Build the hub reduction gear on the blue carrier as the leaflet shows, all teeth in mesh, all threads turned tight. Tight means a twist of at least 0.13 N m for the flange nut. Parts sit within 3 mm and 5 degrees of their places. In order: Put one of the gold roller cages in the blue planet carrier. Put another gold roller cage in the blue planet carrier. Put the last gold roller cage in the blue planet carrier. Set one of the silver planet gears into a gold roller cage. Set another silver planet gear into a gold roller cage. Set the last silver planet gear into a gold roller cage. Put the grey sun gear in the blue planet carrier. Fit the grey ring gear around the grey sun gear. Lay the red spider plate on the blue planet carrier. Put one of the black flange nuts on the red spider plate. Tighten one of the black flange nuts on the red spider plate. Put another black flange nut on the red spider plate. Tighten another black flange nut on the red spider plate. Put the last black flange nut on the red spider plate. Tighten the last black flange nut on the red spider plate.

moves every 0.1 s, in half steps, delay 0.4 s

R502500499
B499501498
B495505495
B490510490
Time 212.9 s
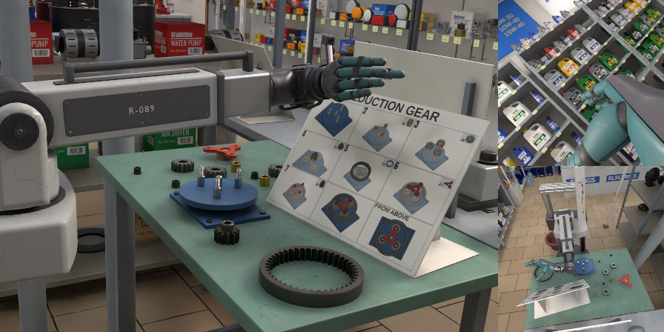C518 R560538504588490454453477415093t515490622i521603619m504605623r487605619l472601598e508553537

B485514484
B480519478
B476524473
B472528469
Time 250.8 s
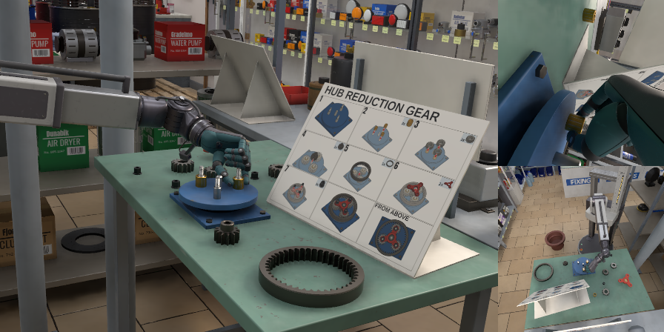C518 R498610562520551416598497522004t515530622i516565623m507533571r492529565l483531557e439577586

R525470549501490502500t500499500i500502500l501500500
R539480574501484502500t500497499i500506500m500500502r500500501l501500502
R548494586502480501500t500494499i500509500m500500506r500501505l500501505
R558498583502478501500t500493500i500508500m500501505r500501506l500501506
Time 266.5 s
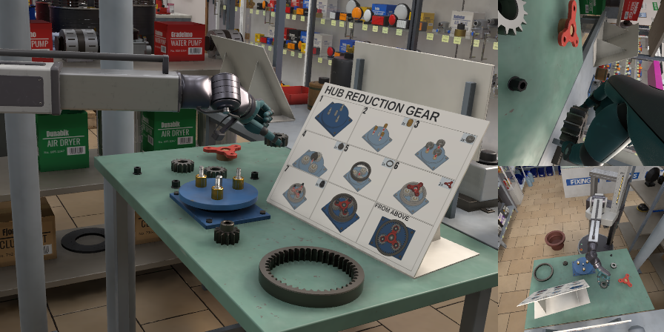C518 R518595607577560519476500597025t516515622i515578623m507533570r492529564l482531557e465562568

R453502403t499524495l501500500
R452502401501498502500
R452502401
R452502401498498501500
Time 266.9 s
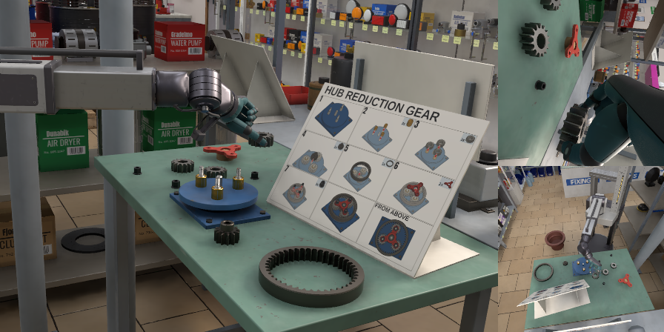C518 R508591587577560520475500597025t516515622i515578623m507533570r492529564l482531557e455558550

R454502407498498501500
R458504414
R465508425
R471512438501498502500
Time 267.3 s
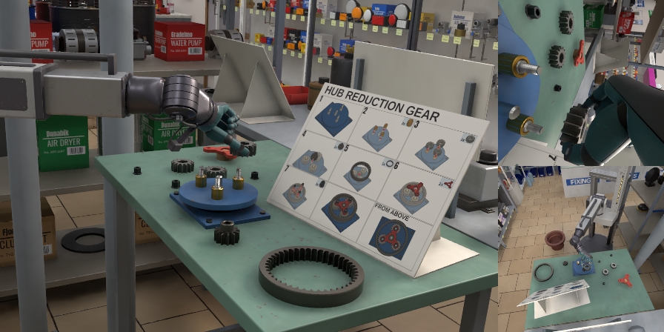C518 R497592566577560522473500596025t515515622i515578623m507533570r492529564l483531557e445558533

R479516456
R488520472
R495516485
hold
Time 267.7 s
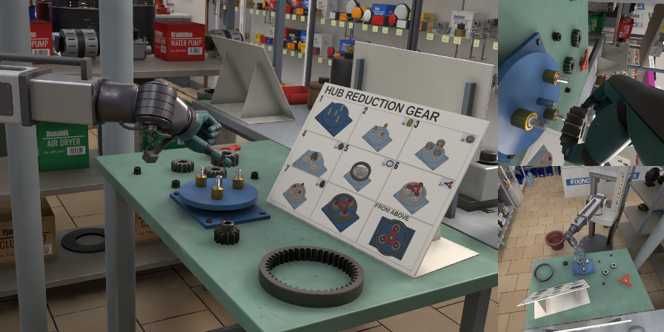C518 R488593549577560522472500596025t515515622i515578623m507533570r492529564l483531557e436559517

hold
hold
R499502498498502499500
R500506500498504499500
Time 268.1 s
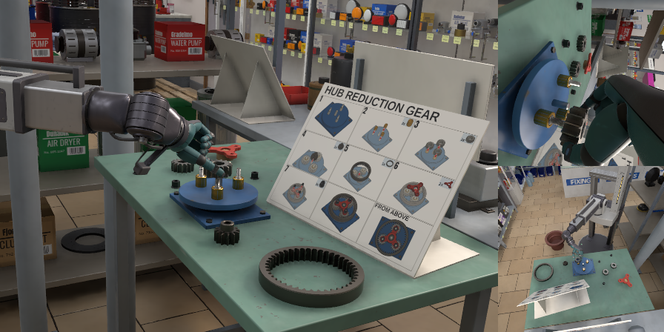C518 R486596544576560523471500596025t515515622i515578623m507533570r492529564l483531557e433562512

R500510500498504499500
R500510500
R499510498
R499510498
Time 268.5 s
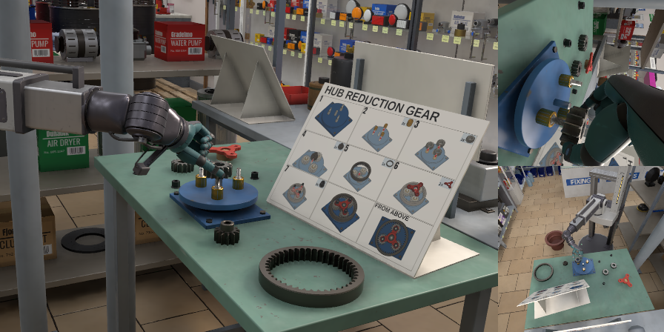C518 R486597544577560521472501596025t515515622i515578623m507533570r492529564l483531557e433562512

R499510498
R499510498
R501510498
R502510499
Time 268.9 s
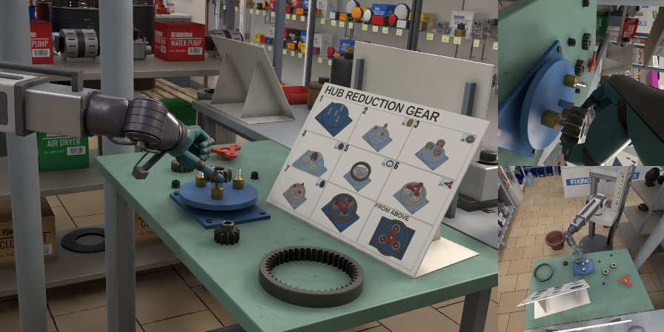C518 R486599544577560520474502596025t515515622i515578623m507533570r492529564l483531557e432564513

R500510500
R499510498
R499510498
R499510498
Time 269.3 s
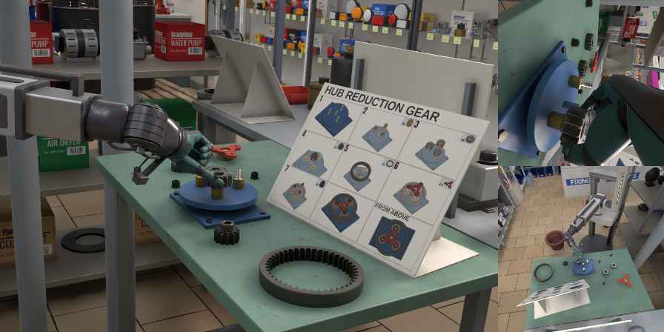C518 R486602544577560520474502596025t515515622i515578623m507533570r492529564l483531557e432566513

R499508498
R501508498
R501510498
R499510498
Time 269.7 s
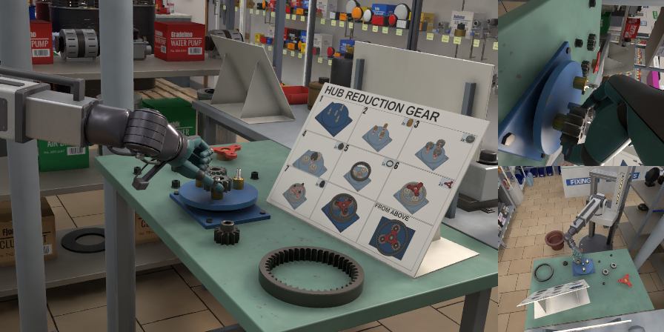C518 R486604544577560520474502596025t515515622i515578623m507533570r492529564l483531557e432568513

R499510498
R499510498
R500510500
R500510500
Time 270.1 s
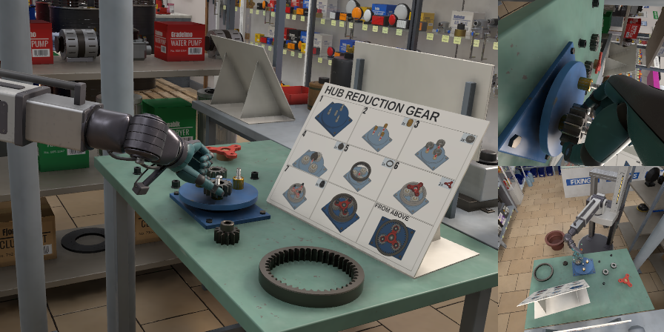C518 R486606544577560520474502596025t515515622i515578623m507533570r492529564l483531557e432570513

hold
hold
R501502498
hold
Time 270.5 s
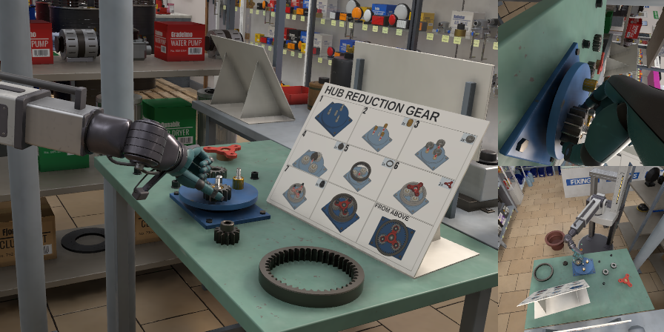C518 R486609544577560520474502597025t515515622i515578623m507533570r492529564l483531557e432572513

Rt501520496i503481498r500500499
R501500498t500508499i501493500
R501496498t500499500i500501500r499500500l499500500
R502484499r499500500l499500500
R500468500t500499500r500501500l501500500
R497452509500506500500i500499500r501500500l501500500
R493440525500512500500t500498500i500503500m500500502r500500501l501500502
R482444553502516499500t500495500i500507500m500501508r500499505l500501505
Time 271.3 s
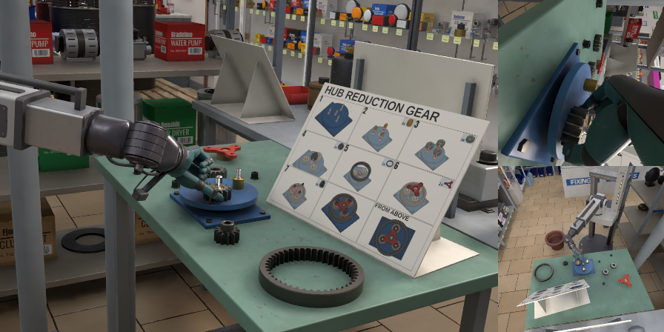C518 R486609544577560520474502596027t514514622i514579623m507533570r492529564l482531557e432572513

R473456579502520499500t501492500i501509500m500501511r499501510l500500506
R468474597502522499500t501491500i501510499m499502511l500501509
R469488601501522498500m499503508r500502507l500501507
R478496602501524498500t500498500m500502505r500502504l500501506
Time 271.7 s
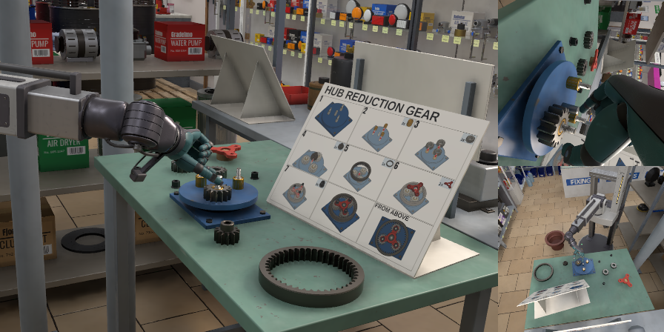C518 R485601545578560517477502597028t514513622i514579623m507533570r492529564l482531556e430564516

R489498603502524499500i500501500m500501503l500501502
R494500606502524499500r500501502l500501502
R492502609500524500500m500501501l500501502
R487500591502520499500
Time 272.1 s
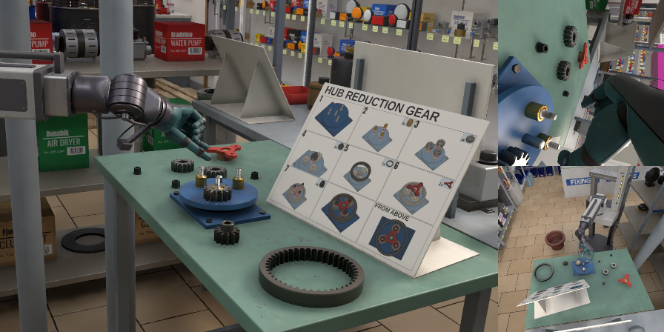C518 R479593566580560504494501600045t515503622i515591622m506535583r491530575l482531566e418559537

R484498567501516498500l500500502
R483500555502512499500
R483502555502512499500
R470512567500516500500
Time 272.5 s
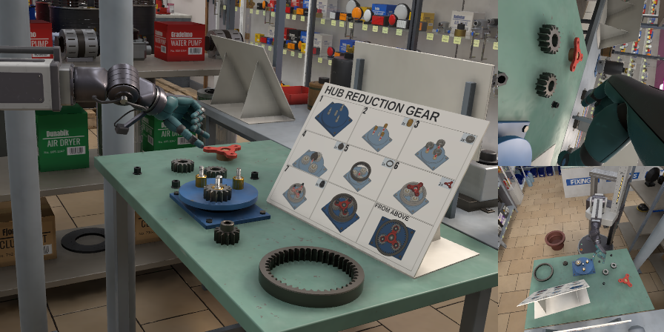C518 R476593589579561489513501599046t515503622i515592622m506536586r492531578l482533569e411559561

R457524581500520500500
R454538572502520499500
R459552552502518499500
R471558529502516499500
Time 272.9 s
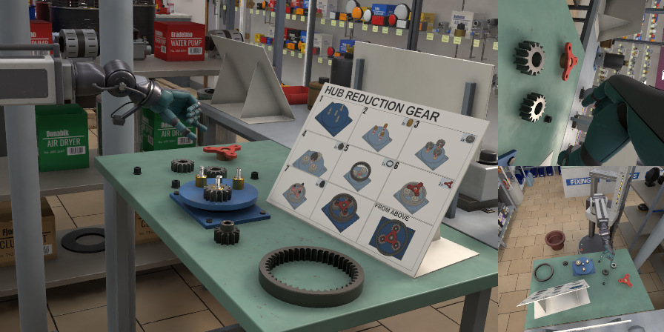C518 R472593603577560480524500597046t515503622i515592622m506537586r492532579l482532571e406559575

R486556515500512500500
R496548507501508502500
R501538502501506502500
R502520499
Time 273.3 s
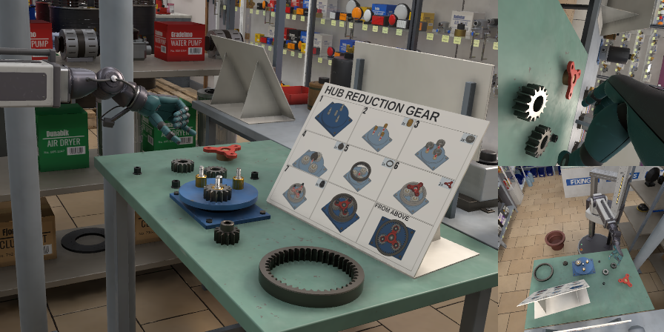C518 R462601618574560469538500592046t515503622i515592622m506537586r492532579l482532571e396566592

R501508498
hold
hold
hold
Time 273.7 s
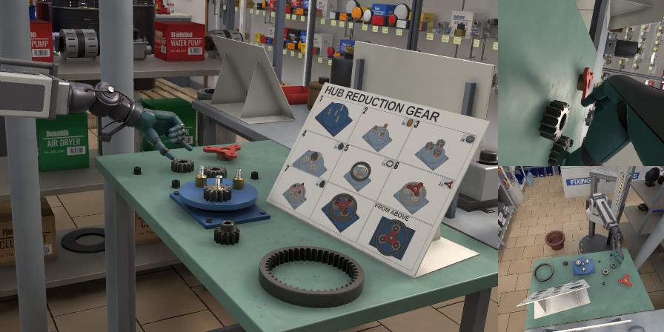C518 R460612620571560464545500589046t515503622i515592622m506537586r492532579l482532571e395574597

hold
hold
hold
R503500497
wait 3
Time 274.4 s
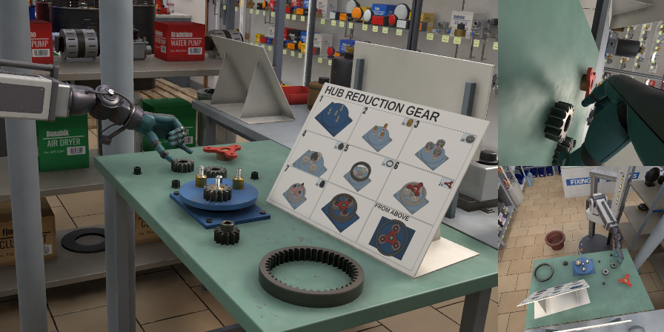C518 R460613620571560464545500589046t515503622i515592622m506537586r492532579l482532571e395575597

R502512499t500503500i500497501
R502526499t500504500i500495501
R502528499t500504500i500495501
R501522498t500503500i500495501
R501514498t500502500i499495501
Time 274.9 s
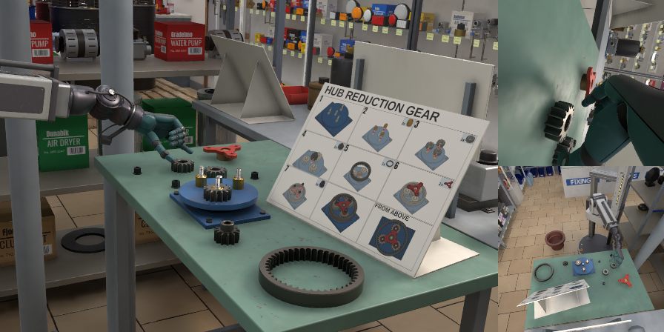C518 R460613620571560464545500589046t515503622i515592622m506537586r492532579l482532571e395575597

R501506498t500502500i499494500
R501502498t500502500i500495500
Rt500502500i500499500
Rt500502500i500501500
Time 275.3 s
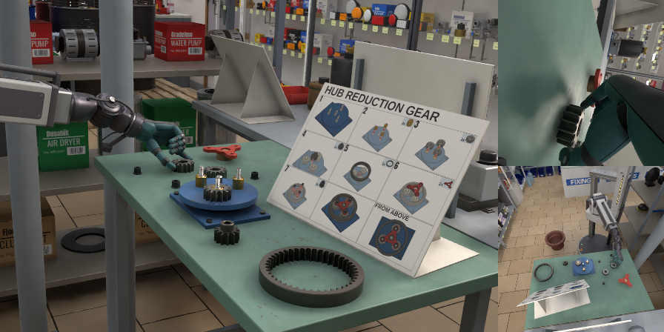C518 R461618620571560464545500589040t515507622i515587623m506537586r492532579l482532571e395579597

Rt500503500
Rt500504500i500501500
Rt500504500
Rt500504500
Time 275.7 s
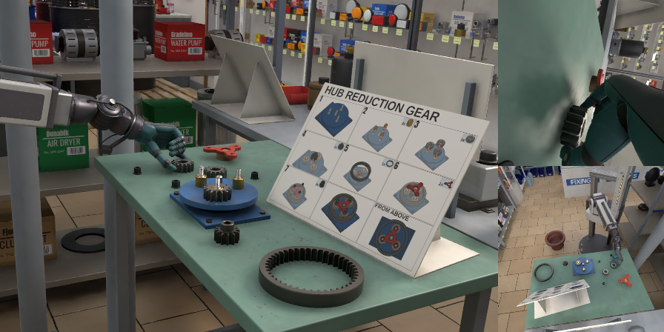C518 R461619620571560464545500589035t515510622i515582623m506537586r492532579l482532571e395580597

Rt500499500i500498500
Rt501505499i501491500m500499499r500499498l501500499
Rt501506499i501490500m500498497r500499496l501499497
Rt501509499i501489500m500498496l501499496
Rt500511499i500488500m500498496r500499496l501499496
Rt500512498i500487499m500499496r500499496l501500497
Rt501513498i501486499m500499496r500499496l501500497
Rt501515497i501485499m500499496r500499496
hold
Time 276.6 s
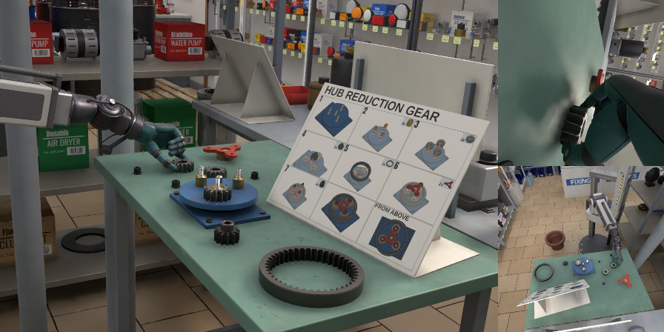C518 R461619620571560464545500589028t515514622i515580623m506535584r492531576l482532568e395580597

Rt501517497i501483499m500500497r500500496l501500498
Rt501518496i502481498m500500497l501500498
R501496498
R501490498t501520496i502479498m500499497r500500496l501500498
R499478498t501522495i502479497
R501464498502502499500t501524495i502478497m500500497r500500496l501500498
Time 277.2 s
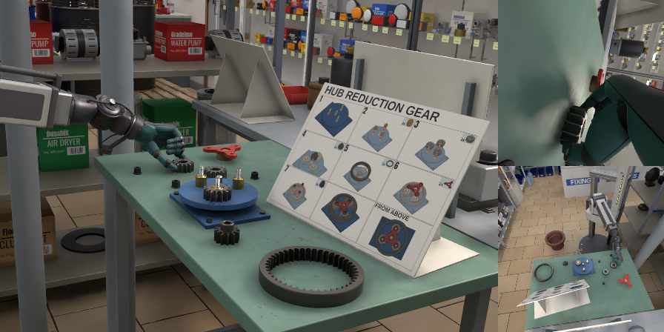C518 R461619620571560464545500589026t515515622i515580623m507533578r492529571l483531563e395580597

R505444494500510500500t501525494i502476496r499500496
R507426490500518500500
R519416478500524500500m500500498l500500499
R530416460500530500500
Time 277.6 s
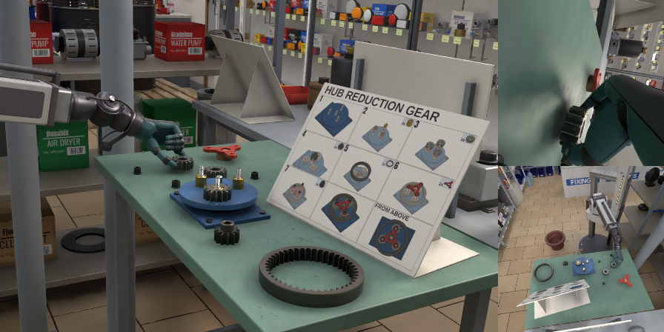C518 R460617620571560464545500589026t516515622i515578623m507533574r492529567l483531560e395578597

R543434441499534498500
R553454426499536498500
R559474418499538498500
R562490415499538498500
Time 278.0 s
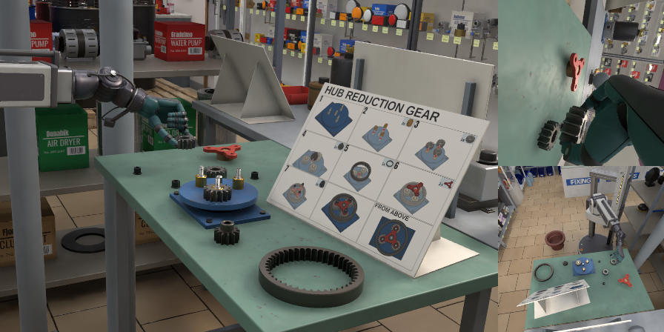C518 R463600616565561454558500582025t516515622i515578623m507533571r492529565l483531557e396566599

R562498415500536500500
R562498415500536500500
R562498413498536499500
R562500413498536499500
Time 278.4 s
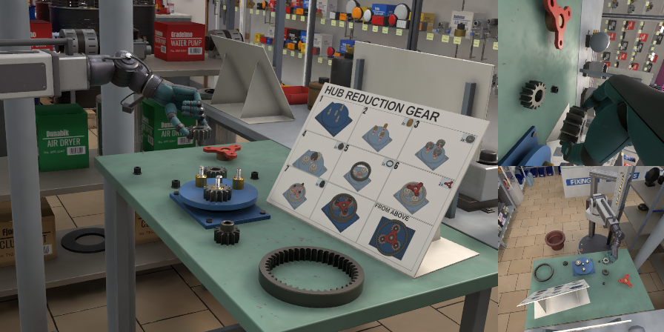C518 R474592600550561438578500563025t516515622i515578623m507533570r492529564l482531557e406558598

R556502421499530498500
R552506428500526500500
R543508439498520501500t499525494
R534512452498516499500
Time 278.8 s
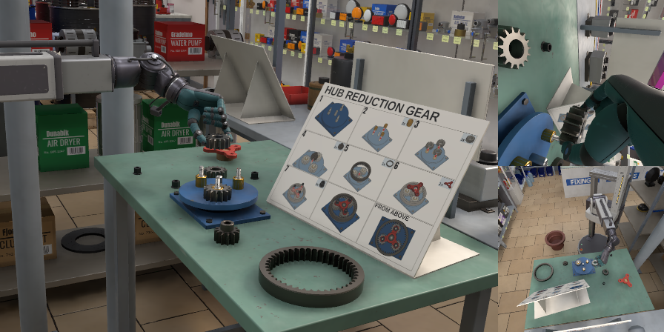C518 R487592581531561427592500540025t516515622i515578623m507533570r492529564l482531557e422558593

R522518469499510498500
R511518482500506500500
R505510490
hold
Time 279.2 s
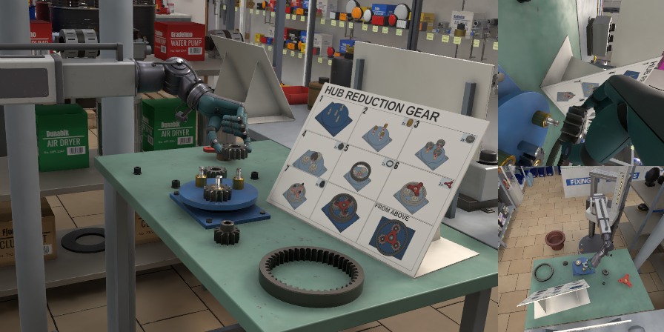C518 R497593566517561422597501522025t515515622i515578623m507533570r492529564l482531557e437558588

hold
hold
hold
R500500500
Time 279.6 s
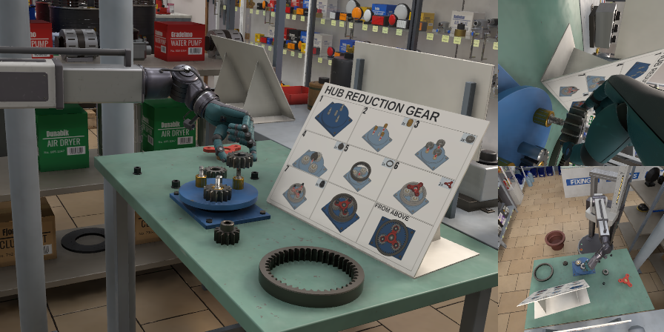C518 R499596563514560422598500518025t515515622i515578623m507533570r492529564l482531557e441561586

R498504501500502500500
R499508502498504499500
R501508502
R502510499
R501510498
R499510498
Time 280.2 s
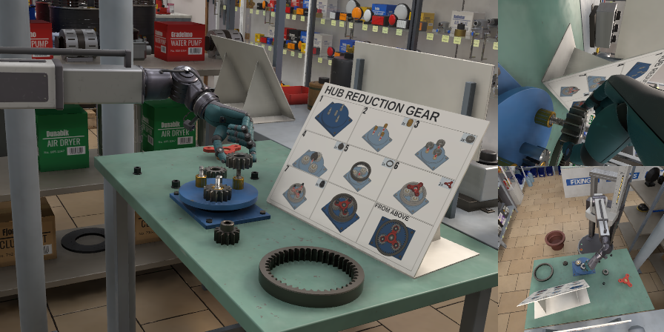C518 R498597563514560421599500517025t514515622i515578623m507533570r492529564l482531557e441562586

R499510498
R499510498
R501510498
R501508498
